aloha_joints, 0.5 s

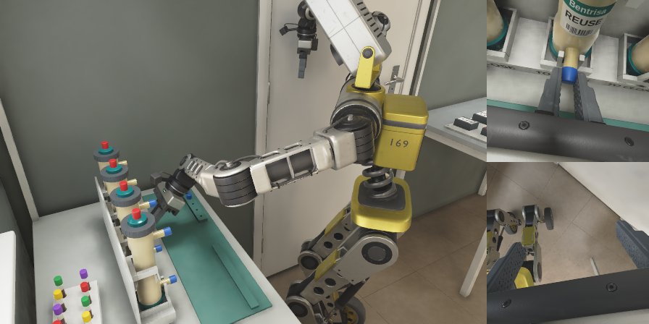R joints 8 120 26 121 -50 101 -148, 273 -320 1156, 3 -7 -100, 13 -99 7, 110. L joints 75 43 -98 87 -145 79 -76, 572 329 838, 48 50 -72, 71 -70 -1, 16. Torso joints 389. Base. Camera 39 1038 1503, 28 -83 -48, -94 -33 1
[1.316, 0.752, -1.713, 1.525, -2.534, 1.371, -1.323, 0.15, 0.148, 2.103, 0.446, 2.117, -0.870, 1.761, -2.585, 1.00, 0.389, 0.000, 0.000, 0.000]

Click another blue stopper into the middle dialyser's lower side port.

[1.313, 0.759, -1.715, 1.543, -2.565, 1.377, -1.298, 0.26, 0.148, 2.103, 0.446, 2.117, -0.869, 1.761, -2.585, 1.00, 0.389, 0.000, 0.000, 0.000]
